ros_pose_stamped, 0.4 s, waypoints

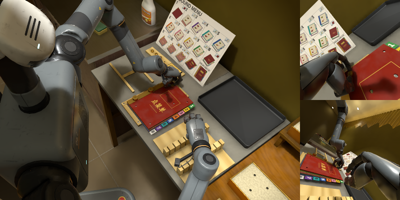R 480 135 154, 5 64 -77, 5 77 64, 12, tips 17 32 123, 25 61 125, 6 61 124, -14 61 121. L 481 453 32, 0 -1 -100, -89 -45 1, 4, tips 16 -31 107, 25 -58 109, 6 -45 65, -14 -43 57. Base. Camera 261 -395 1042, 8 61 -79, 99 -13 -1
right_pose: {position: {x: 0.4802, y: 0.1352, z: 0.1539}, orientation: {x: 0.031, y: 0.939, z: 0.341, w: 0.015}}
right_gripper: {position: 0.0122}
right_thumb: {thumb_x: 0.0168, thumb_y: 0.0324, thumb_z: 0.1232}
right_index: {index_x: 0.0248, index_y: 0.0612, index_z: 0.1248}
right_middle: {middle_x: 0.0056, middle_y: 0.0610, middle_z: 0.1244}
right_ring: {ring_x: -0.0139, ring_y: 0.0614, ring_z: 0.1208}
left_pose: {position: {x: 0.4814, y: 0.4526, z: 0.0322}, orientation: {x: 0.851, y: -0.525, z: 0.001, w: 0.005}}
left_gripper: {position: 0.0044}
left_thumb: {thumb_x: 0.0159, thumb_y: -0.0308, thumb_z: 0.1070}
left_index: {index_x: 0.0250, index_y: -0.0584, index_z: 0.1085}
left_middle: {middle_x: 0.0056, middle_y: -0.0450, middle_z: 0.0646}
left_ring: {ring_x: -0.0135, ring_y: -0.0426, ring_z: 0.0573}
base: {forward: 0.0000, left: 0.0000, turn_left: 0.000}

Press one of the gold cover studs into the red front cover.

right_pose: {position: {x: 0.4820, y: 0.1370, z: 0.1529}, orientation: {x: 0.031, y: 0.940, z: 0.340, w: 0.014}}
right_gripper: {position: 0.0114}
right_thumb: {thumb_x: 0.0169, thumb_y: 0.0323, thumb_z: 0.1232}
right_index: {index_x: 0.0246, index_y: 0.0618, index_z: 0.1247}
right_middle: {middle_x: 0.0056, middle_y: 0.0593, middle_z: 0.1242}
right_ring: {ring_x: -0.0134, ring_y: 0.0607, ring_z: 0.1207}
left_pose: {position: {x: 0.4815, y: 0.4523, z: 0.0159}, orientation: {x: 0.850, y: -0.527, z: 0.000, w: 0.003}}
left_gripper: {position: 0.0000}
left_thumb: {thumb_x: 0.0211, thumb_y: -0.0548, thumb_z: 0.0941}
left_index: {index_x: 0.0240, index_y: -0.0374, index_z: 0.0938}
left_middle: {middle_x: 0.0056, middle_y: -0.0450, middle_z: 0.0644}
left_ring: {ring_x: -0.0135, ring_y: -0.0426, ring_z: 0.0563}
base: {forward: 0.0000, left: 0.0000, turn_left: 0.001}
